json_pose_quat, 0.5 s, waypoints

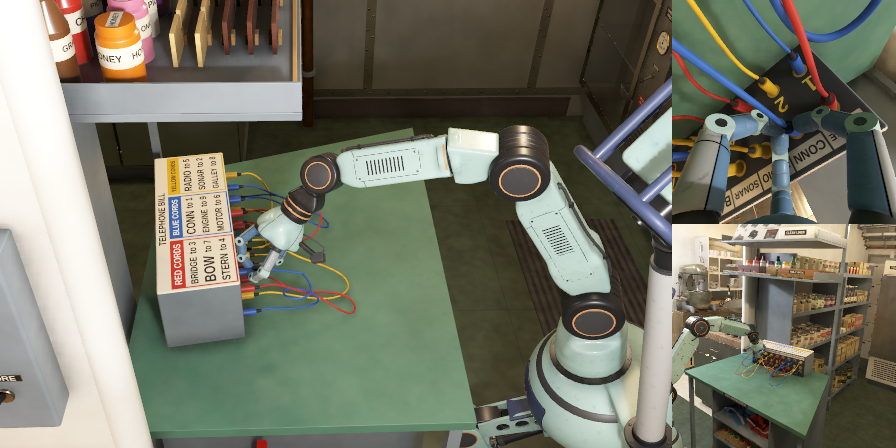R 649 -36 99, 58 22 -78, 62 50 61, 6, tips 0 -7 132, 14 10 133, -8 0 131. Base. Camera 534 1001 1112, -4 -76 -65, -100 4 2
{"arm": {"position": [0.649, -0.036, 0.099], "rotation": [0.220, 0.435, 0.837, 0.248], "gripper": 0.006, "thumb": [0.000, -0.007, 0.132], "index": [0.014, 0.010, 0.133], "middle": [-0.008, 0.000, 0.131]}, "base": [0.000, 0.000, 0.000]}

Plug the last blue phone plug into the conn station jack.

{"arm": {"position": [0.652, -0.036, 0.100], "rotation": [0.232, 0.436, 0.831, 0.257], "gripper": 0.000, "thumb": [0.000, 0.006, 0.123], "index": [-0.003, -0.002, 0.119], "middle": [0.007, -0.006, 0.118]}}
